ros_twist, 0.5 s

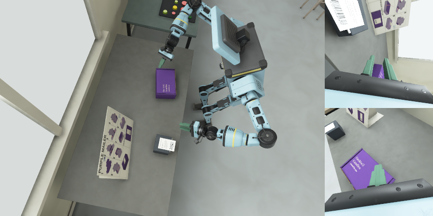R 588 -70 178, 43 55 -71, 78 -63 -1, 0. L 481 413 177, 83 -40 -39, 19 -45 87, 26. Base. Camera 765 807 1464, -12 -38 -92, -99 8 9

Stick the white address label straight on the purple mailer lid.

right_twist: {linear: {x: 0.000, y: 0.000, z: 0.000}, angular: {x: 0.00, y: 0.00, z: 0.00}}
right_gripper: {position: 0.000}
left_twist: {linear: {x: 0.021, y: 0.232, z: 0.005}, angular: {x: -0.62, y: -0.03, z: 0.49}}
left_gripper: {position: 0.026}
cmd_vel: {linear: {x: 0.000, y: 0.000}, angular: {z: 0.000}}
